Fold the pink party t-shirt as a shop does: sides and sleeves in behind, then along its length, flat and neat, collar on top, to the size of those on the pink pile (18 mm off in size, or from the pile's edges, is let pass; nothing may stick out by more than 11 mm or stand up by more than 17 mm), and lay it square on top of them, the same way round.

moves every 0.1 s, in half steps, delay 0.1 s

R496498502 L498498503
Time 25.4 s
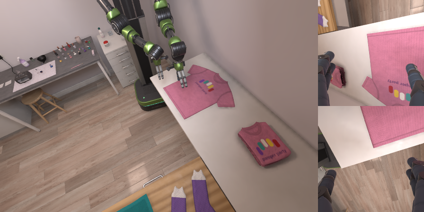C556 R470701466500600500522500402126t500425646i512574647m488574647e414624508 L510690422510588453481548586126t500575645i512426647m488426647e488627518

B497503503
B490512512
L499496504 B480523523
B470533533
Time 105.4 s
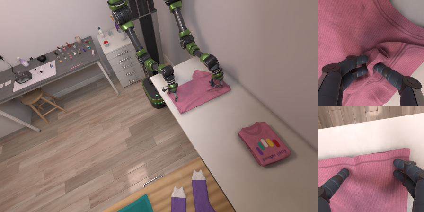C556 R493746436500600500461500592085t500448646i512550647m488550647e436712519 L581744450505600496578494438021t500520645i512481646m488482646e532698543

Rt500495499i500505499m500505499 L504496495495506494500t500508500i500492500m500491500
L504498495495508494500t500501500i500499500
Ri500501500m500501500 L505498496496508495500
Rt500499500i500499501m500499501 L505498496498508496500
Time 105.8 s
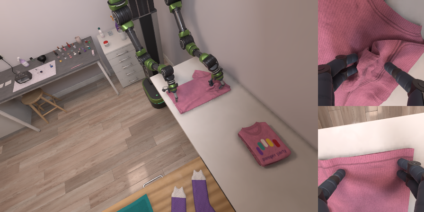C556 R493746436500600500461500592095t500443645i512556646m488556646e436712519 L582744449508599493575489435048t500533645i512468646m488468646e532699544

Ri500498501m500498501 L505496496498508499500
Rt500501500 L504496495500508500500
Rt500505501i500496500m500496500 L504498495502508501500
Rt500511501i500493500m500493500 L506498495502508501500
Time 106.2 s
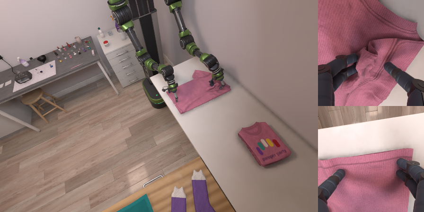C556 R493746436500600500461500592094t500443645i512554647m488554647e436712519 L583744448509599492572488432047t500533645i512469646m488468646e532699544

Rt500514500i500490500m500490500 L506498495502508504500
L506496492502508504500
Ri500493500m500494500 L506498492504508505500
Rt500504500i500494500m500494500 L503500492506508505500
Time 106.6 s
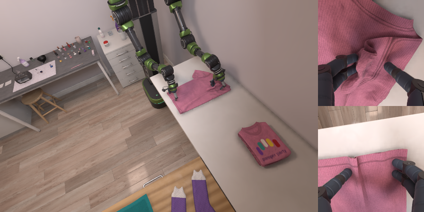C556 R493746436500600500461500592073t500456646i512546647m488546647e436712519 L584744447507600493569490428047t500533645i512469646m488468646e534697543

L505500494510506507500
Ri500496500m500496500 L503500492510506510500
Rm500497500 L504500495508504509500
Rt500501500
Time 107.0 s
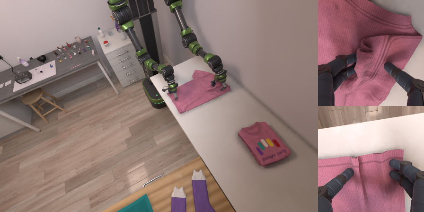C556 R493746436500600500461500592065t500459646i512541647m488542647e436712519 L585744445503600498566497425047t500533645i512469646m488468646e537693539

Ri500498500m500498500
hold
L499498502500500500500
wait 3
L498500503t500502500i500498500m500498500
